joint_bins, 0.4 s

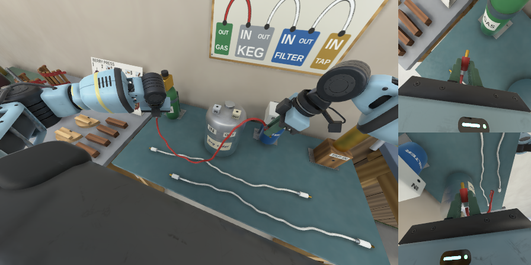R joints 113 34 -85 96 96 -76 158, 529 -85 266, 7 33 -94, -99 10 -4, 17. L joints 100 58 -84 109 55 -95 81, 522 379 185, 26 38 -89, 54 -82 -18, 17. Torso joints 438. Base. Camera 168 28 604, 60 23 -77, 37 -93 0

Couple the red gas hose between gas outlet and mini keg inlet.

123 104 149 101 141 158 127 1 147 134 122 117 137 145 66 1 127 128 128 128
